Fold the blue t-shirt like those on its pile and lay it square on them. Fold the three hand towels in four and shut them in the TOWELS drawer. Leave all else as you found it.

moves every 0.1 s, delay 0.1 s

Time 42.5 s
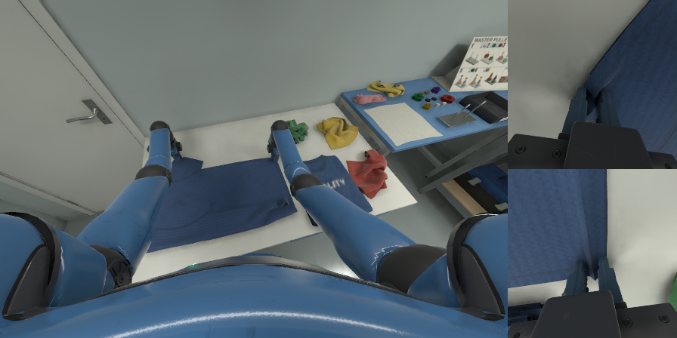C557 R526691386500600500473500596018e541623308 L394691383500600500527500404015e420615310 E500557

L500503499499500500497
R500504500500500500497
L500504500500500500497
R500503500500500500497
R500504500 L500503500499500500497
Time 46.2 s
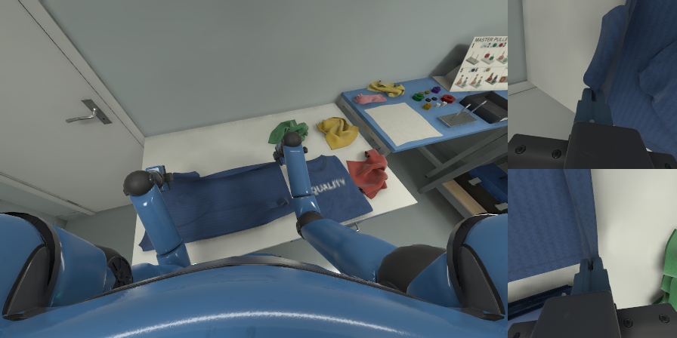C557 R530680373492596526474473593004e547643281 L408655332485582555522557421004e445652240 E500557

R503505489505500502500 L511518460497500499500
R503505491505500501500 L508516471497500499500
R503505493505500501500 L504508486
R502504496
hold
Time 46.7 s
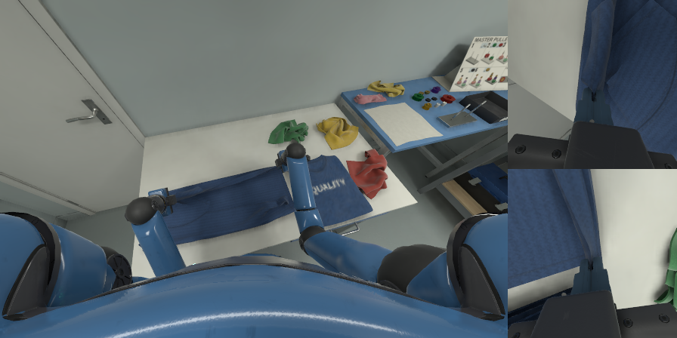C557 R532682368489593535475464590004e549647271 L413662314486585552523553419004e455649222 E500557

hold
hold
hold
hold
hold
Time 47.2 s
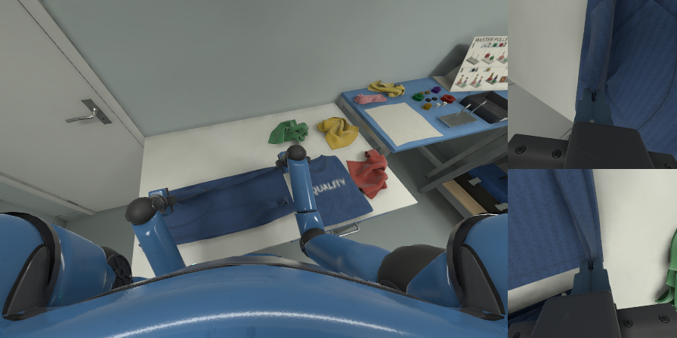C557 R532683367489593535475463590004e549647269 L414663314486585551523553419004e455649221 E500557

hold
hold
hold
R500500499501500500500 L500501498499500501500
L501504495497499502500
R500501499502500500500 L502507493495499502500
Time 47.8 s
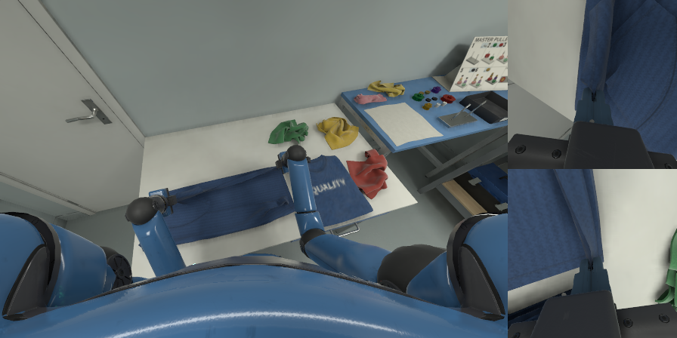C557 R532683367489593536475463589004e549648269 L413663314485585550523552418004e455649221 E500557

R500501499 L502509492493498502500
R500502498502501500500 L503513489491498502500
R501503497503501501500 L503516487489497503500
R501504497503500501500 L503520486489497503500
R501504497503500500500 L504522486489498503500
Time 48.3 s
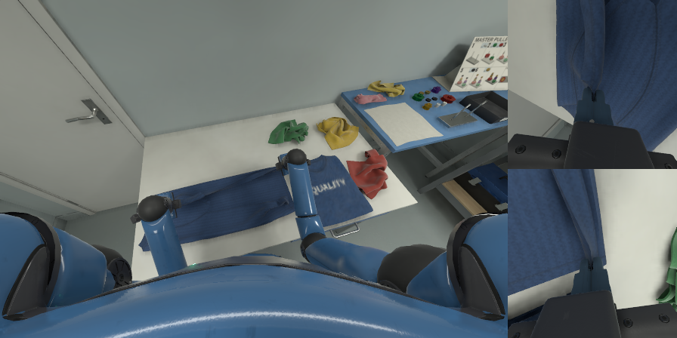C557 R532684366489591539476459588004e549649266 L415670308479591535524540411004e453649219 E500557

R500505497502500500500 L504524487491498503500
R500506497 L503524488494498503500
R501505498501500500500 L502522490495499502500
R501504499 L502519492496500501500
R501504499501500500500 L502515494497500501500
